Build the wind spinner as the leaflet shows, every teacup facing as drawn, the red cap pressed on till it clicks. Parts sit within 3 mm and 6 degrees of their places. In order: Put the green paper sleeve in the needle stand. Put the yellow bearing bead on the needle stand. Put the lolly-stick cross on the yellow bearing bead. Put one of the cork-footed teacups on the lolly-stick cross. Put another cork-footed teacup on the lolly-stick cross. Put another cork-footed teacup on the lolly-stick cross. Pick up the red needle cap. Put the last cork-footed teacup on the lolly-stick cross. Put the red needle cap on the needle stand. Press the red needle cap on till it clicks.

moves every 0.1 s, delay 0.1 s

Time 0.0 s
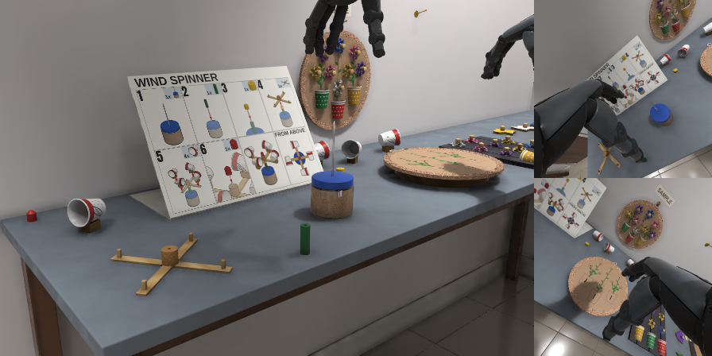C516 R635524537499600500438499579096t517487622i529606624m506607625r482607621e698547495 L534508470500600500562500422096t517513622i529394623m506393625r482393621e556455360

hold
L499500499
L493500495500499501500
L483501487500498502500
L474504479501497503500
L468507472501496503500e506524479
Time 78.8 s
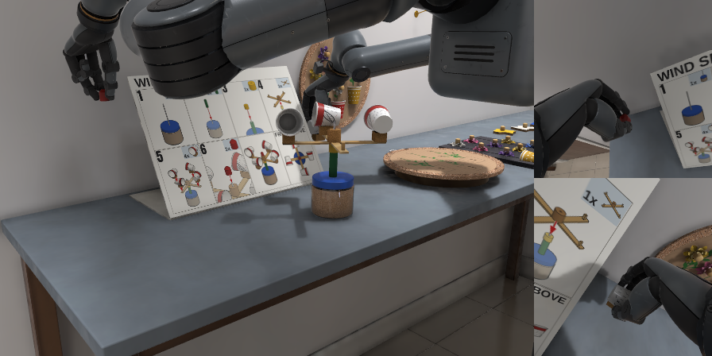C516 R532555581500600500450499586036t516521624i526572625m506573625r487541560e635500546 L427525487511599513575500433011t517468623i525439625m506440624r487459560e479502386

R503442476499503499500e501475506 L534480481499535499500
R503442472499503500500 L533484482499535499500
R504445469499503500500 L532489483500534499500
R504450467500503499500 L530495484500531499500
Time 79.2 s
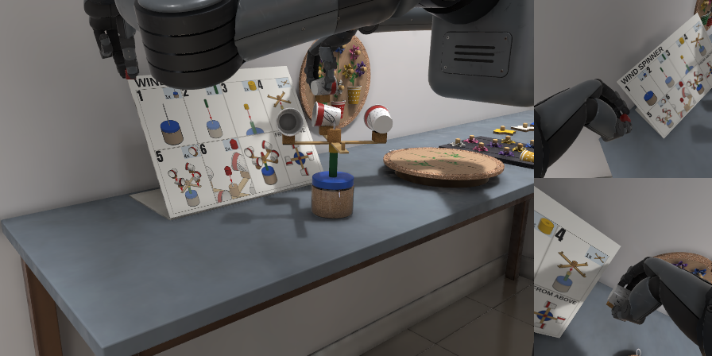C516 R533529570499600500453499588035t516521623i526572625m506573625r487541560e637490548 L442516479516599505532500405011t517468623i525439625m506440624r487459560e482500379

R504457465500503499500 L525501486500526500500
R504471467499503499500 L517507490500519500500
R503487471499503500500 L510511494500511499500
R502501479t501505500e496498500 L505510497499505499500
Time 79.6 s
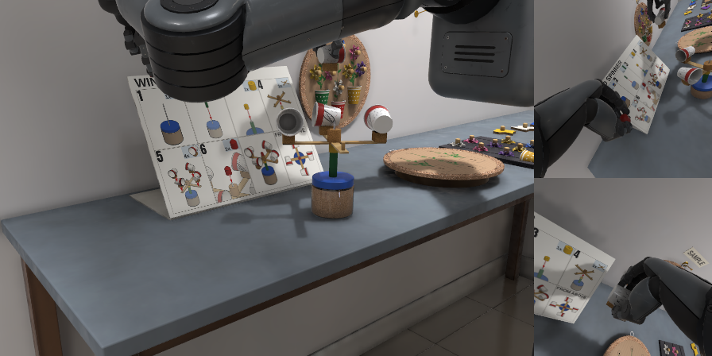C516 R536511556500600500457500590035t516521623i526572625m506573625r487541560e634484549 L453516473516599499493501400011t517468623i525439625m506440624r487459560e483503379

R501510489500501499500 L502505499499502499500
R501510496
R501506499
hold
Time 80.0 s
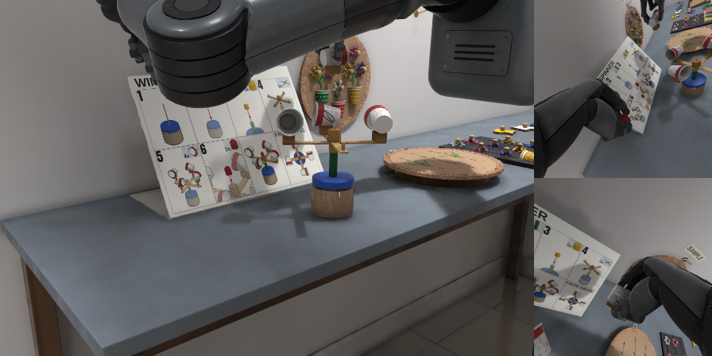C516 R536513550500600501459500591035t517521624i526572625m506573625r487541560e633484549 L454518472517598498488500401011t517468623i525439625m506440624r487459560e484504378

R500500500
hold
B496500500
B484500500
B472500500
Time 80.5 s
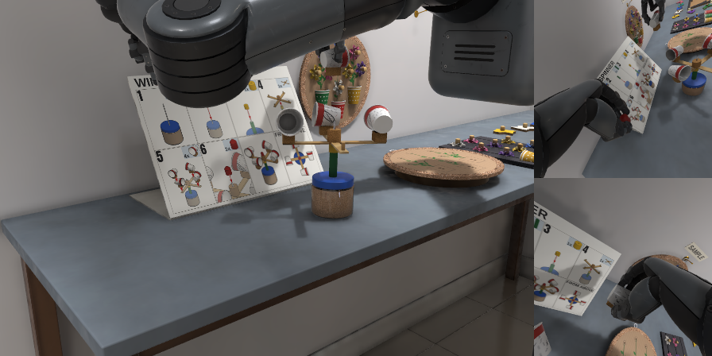C516 R536514550500600500459500591035t517521624i526572625m506573625r487541560e634484549 L454518472518598498489500401011t517468623i525439625m506440624r487459560e484504378

B468500500
L503497495501500501500 B476500500
hold
hold
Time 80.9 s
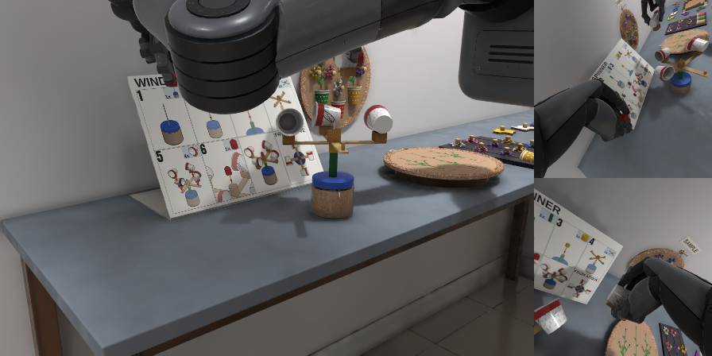C516 R543513539500600501459500591035t517521624i526572625m506573625r487541560e640484539 L461518462517598498489500401011t517468623i525439625m506440624r487459560e490504368

hold
hold
hold
hold
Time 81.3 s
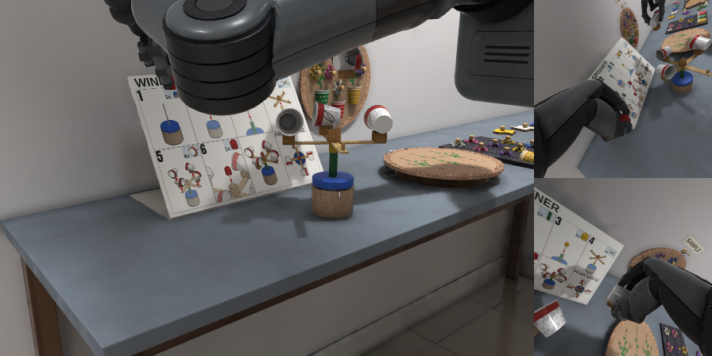C516 R543514541501600500459501591035t517521624i526572625m506573625r487541560e640484539 L460519463518598498488500401011t517468623i525439625m506440624r487459560e490504368

hold
hold
hold
hold
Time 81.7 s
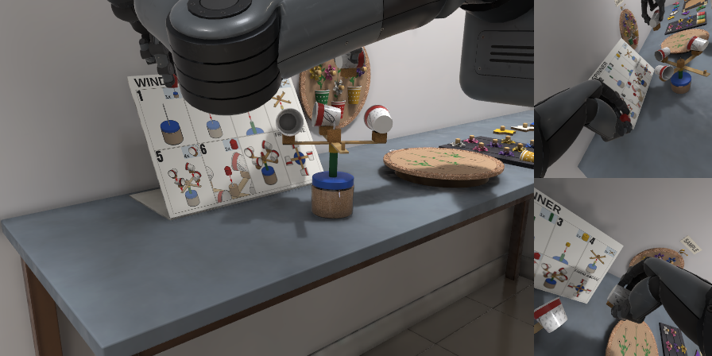C516 R543514539500600500459500591035t517521624i526572625m506573625r487541560e640484539 L461519462517599498489500401011t517468623i525439625m506440624r487459560e491504368

R499492487500502500500
R496487473501503500500e482493500
R492492456501505500500e475478500
R489499443501508500500e466464498
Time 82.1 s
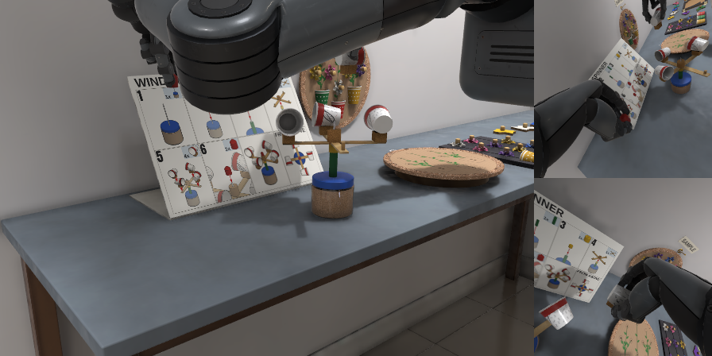C516 R543511534500600501461500592035t517521624i526572625m506573625r487541560e637483539 L461518462517599498488500401011t517468623i525439625m506440624r487459560e490504368

R489504437501509500500e457458492
R489508436501508500500e452457485
R489512436501508500500e448456477
R489516437501509501500e446456468
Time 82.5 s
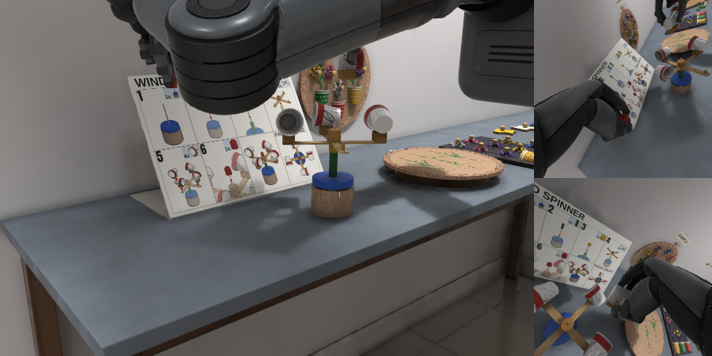C516 R538513508500600502472498596035t517521624i526572625m506573625r487541560e619466535 L461518462517599498489500401011t517468623i525439625m506440624r487459560e490504368

R490520441501508501500e448459459
R491523446501507500500e453465454
R493524457500506500500e461485461
R495524469500505501500e471504474
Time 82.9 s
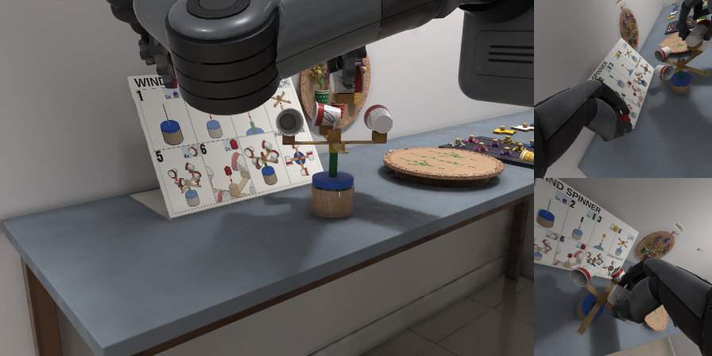C516 R533522481501600505484496599035t517521624i526572625m506573625r487541560e596448518 L461519462517598498489500401011t517468623i525439625m506440624r487459560e490504368

R497521483
R499516494
R500508498
Lt502496500i500503499m500502500
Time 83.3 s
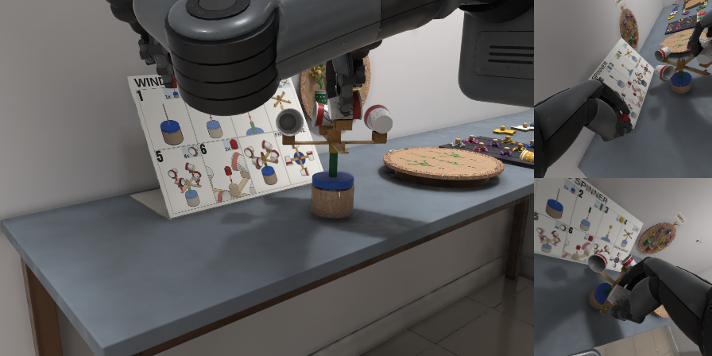C516 R532531472500600505489495599035t517521624i526572625m506573625r487541560e587451510 L461519462517598498489500401011t517468623i525439625m506440624r487459560e490504368

hold
R500500500
R500501500
R501506499
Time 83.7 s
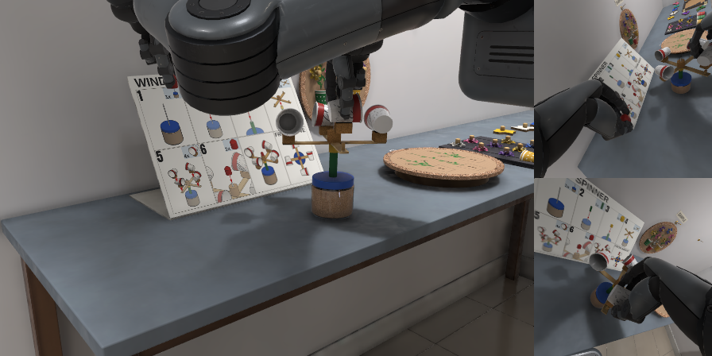C516 R532531472500600505488495599035t517521624i526572625m506573625r487541560e587451510 L461518462517599498488500401011t518468624i525439624m506441624r487459560e490504368

R501510498 Lt500495498i500503499
R501510498
R500507499
R500506500
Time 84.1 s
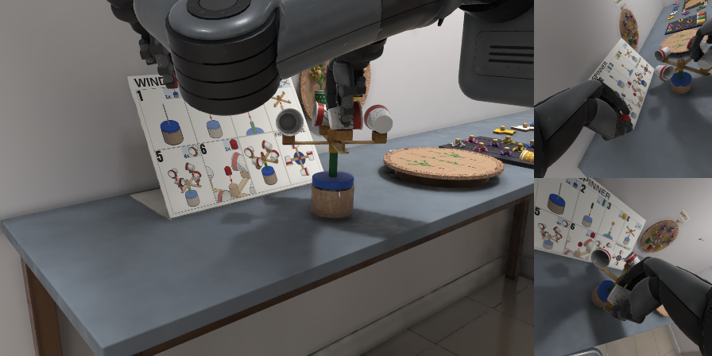C516 R532534472500600505488496599035t517521624i526572625m506573625r487541560e586453510 L461519462517598498488500401011t518468624i525439624m506441624r487459560e490504368

R500506501
R500505501
R500505501
hold
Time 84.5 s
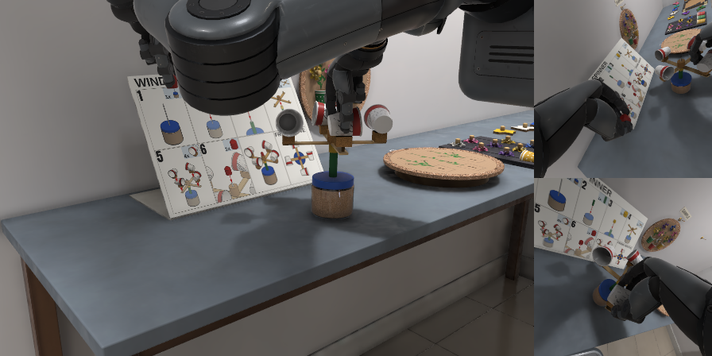C516 R532537472500600504488496599035t517521624i526572625m506573625r487541560e585454510 L461519462517598498489500401011t518468623i525440624m506440624r487459560e490504368

Lt499496499m500502499
hold
hold
R500503500
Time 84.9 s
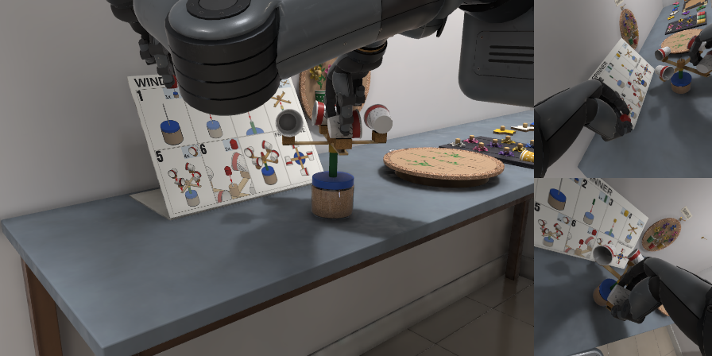C516 R532538472500600504488496599035t517521624i526572625m506573625r487541560e585455510 L461519462517598498489500401011t517468623i525440624m506440624r487459560e490504368

R500506500 Lt500497500i500502500r500500501
R500507500
R500506500
R500504500 Lt501496499
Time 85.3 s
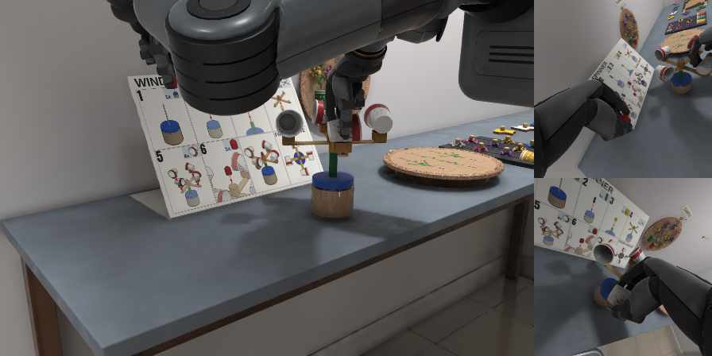C516 R532540472500600504488496599035t517521624i526572625m506573625r487541560e584456510 L461519462517598498489500401011t517468624i525440625m506440624r487459560e490504368

hold
hold
Rt500504499i500499500m500497499
Rt500501500m500499500
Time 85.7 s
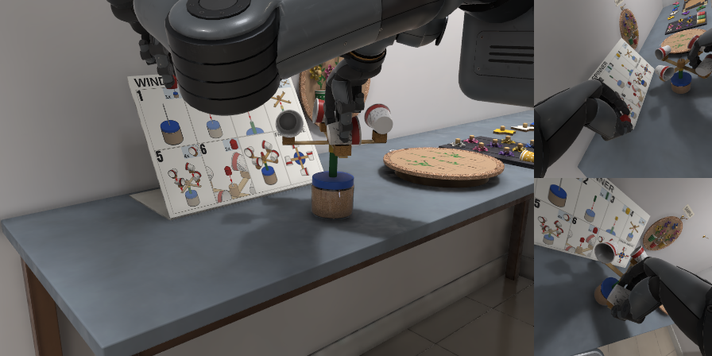C516 R532541472500600504488496599035t517521624i526572625m506573625r487541560e584457509 L461519462517599498489500401011t517468624i525440625m506440624r487459560e490504368

Rt500499500i500501500m500501500
Rt500499500m500502500
Rt500498500i500502500m500502500
Rt500497500i500503500m500502500
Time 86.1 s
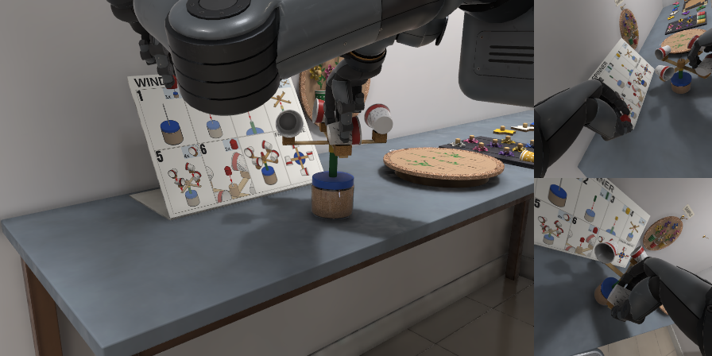C516 R532541472500600504488496599038t516519624i526573625m506575625r487541560e584456509 L461519462517598498489500401011t517468624i525440625m506440624r487459560e490504368

Rt500494500i501506500m500505500r500500501
Rt500491500i501509500m500508500r500499504
Rt500493500i501507500r500499505
Rt500497500r500499505
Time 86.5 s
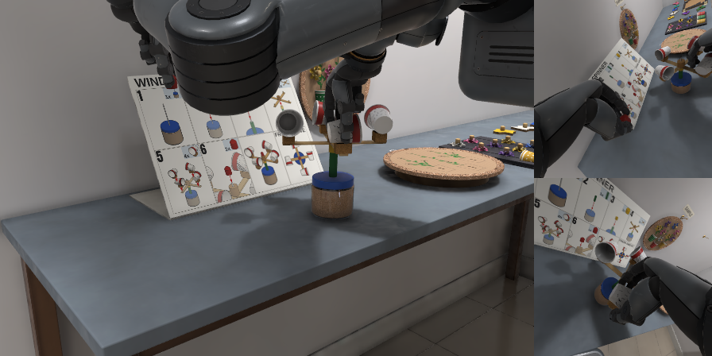C516 R532541472500600504488496599052t516512624i527581625m506581625r487541562e584457509 L461519462517598498489500401011t517468624i525440625m506440624r487459560e490504368

Ri500501500r500500503
hold
R500497500t500498500i500502500m500502500
R500484500t500496500i500504500m500504500
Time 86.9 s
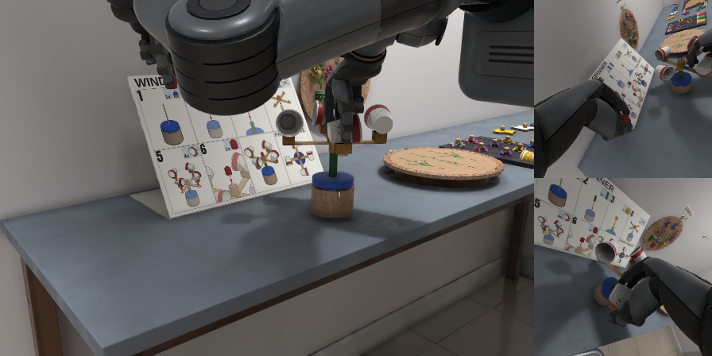C516 R532541472500600504488496599056t516511624i527583625m506583625r487540566e584457509 L461519462517598498489500401011t517468624i525440625m506440624r487459560e490504368

R501471501 L502499501500501500500
R504465510 L511494505500505500500
R507464522500501499500e523470510 L522489510500511500500
R512468540e536464515 L537491518500520500500
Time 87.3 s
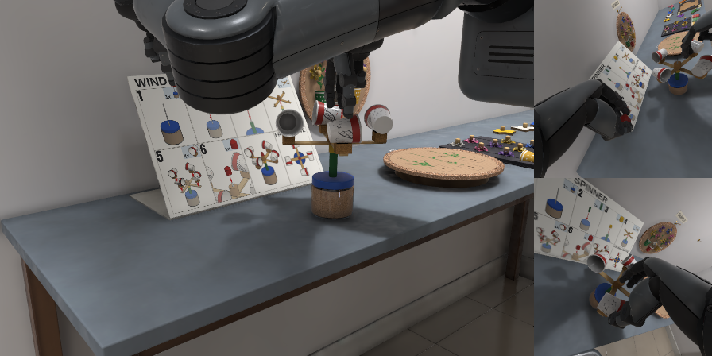C516 R533529474500600504488496599063t516507624i527587625m506587625r487540566e588452512 L464517463517598497483500401011t517468624i525440625m506440624r487459560e490503369

R516472554499500500500e548474525 L550496525500527501500
R519479562498500500500e555488531 L555501528499529500500
R520483566e557494528 L557505528499530500500
R520487567499500500500e556499523 L557508528500530500500t500495499
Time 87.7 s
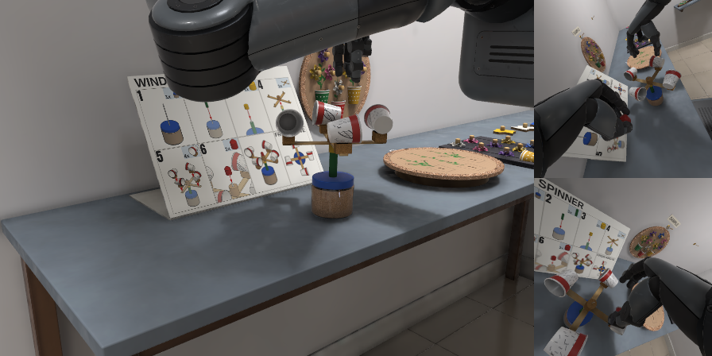C516 R538518494500600503489497599064t516507624i527587625m506587625r487540566e608441522 L482516471515598491451499413011t517468624i525440625m506440624r487459560e485502378

R519490565499500500500e554507521 L556510527500530500500
R519494563e550513517 L556512526500529499500
R519498562499500500500e544511510 L556515526500529499500
R517503554 L552518524501527500500
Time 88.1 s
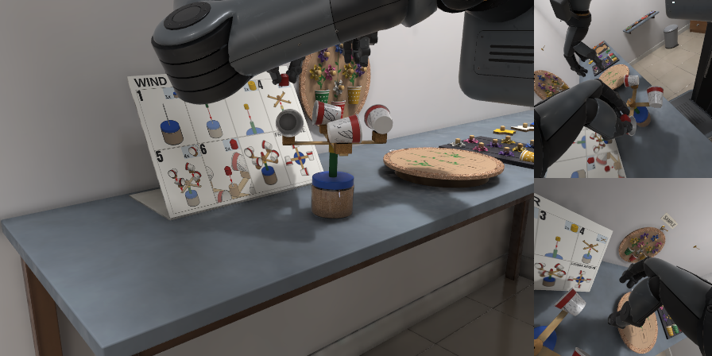C516 R548514526500600501488499599064t516507624i527587625m506587625r487540566e632443531 L510521485508598484415499448011t517468624i525440625m506440624r487459560e482505398

R513506542 L547520522501525500500
R508509526 L537522517500519500500
R503509514 L526521512500514500500
R501506505 L515518506501508499500
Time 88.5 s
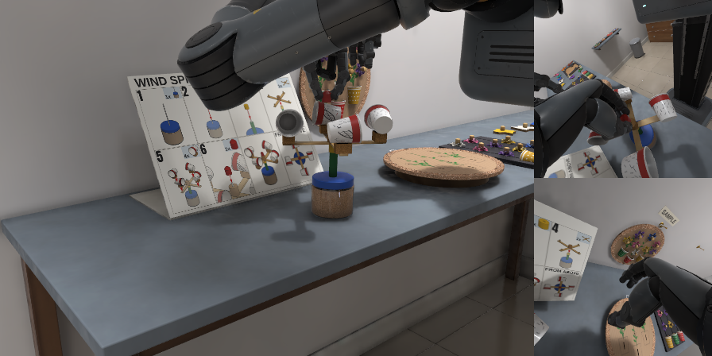C516 R553517543500600500489500599064t516507624i527587625m506587625r487540566e643447533 L529530493502598482402498480011t517468624i525440625m506440624r487459560e485511418

L506514502501503499500
L502507500t500496499
L501502500
R500500499 L500500500500500500500
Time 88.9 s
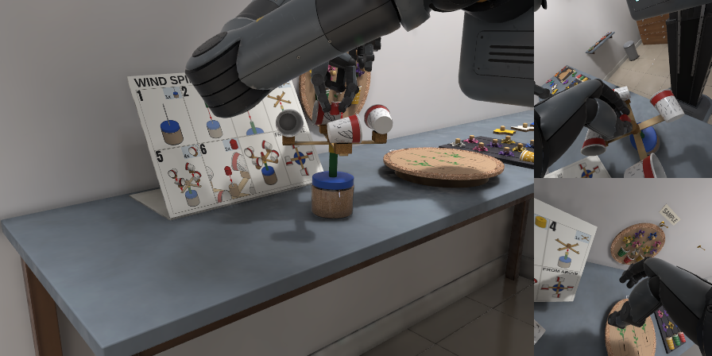C516 R553518543500600501489499599064t516507624i527587625m506587625r487540566e644448533 L532535495502598482401499485011t517468624i525440625m506440624r487459560e488513421

hold
L500501500
L500503500500500501500
L501506500
L501507501500500501500
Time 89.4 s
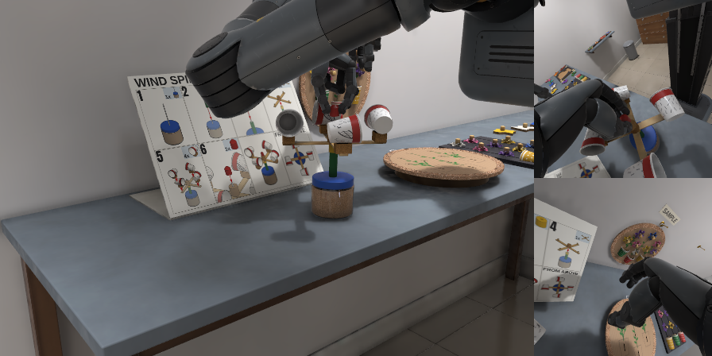C516 R553518543500600501489499599064t516507624i527587625m506587625r487540566e643448533 L531536495501598482401498485011t517468624i525440625m506440624r487459560e488513421

L500507501
L500507500
L500506499
L500506500
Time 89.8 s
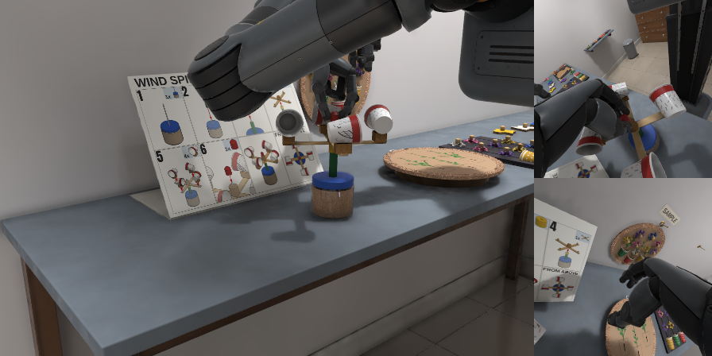C516 R553518543500600501489499599064t516507624i527587625m506587625r487540566e643448533 L532539495500598482401498485011t517468624i525440625m506440624r487459560e488514420

L500505500
L500503500
L500501500
hold
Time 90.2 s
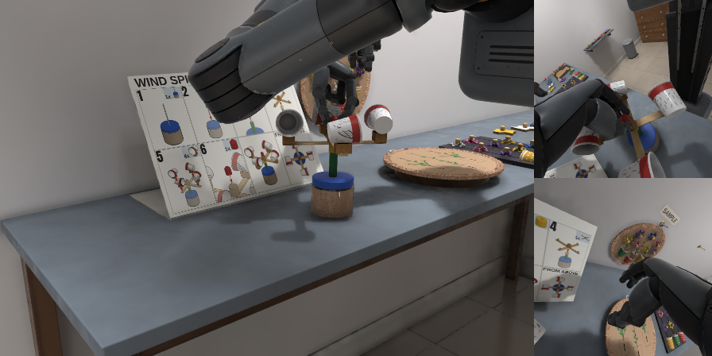C516 R553518543500600501489499599064t516507624i527587625m506587625r487540566e643448533 L532541495500598482401498485011t517468624i525440625m506440624r487459560e488515420

hold
Lt500498500i500501500m500501500
Lt501500500i500500501m500501500
Lt500501500i500499500m500499500
Lt500502500i500498500m500498500
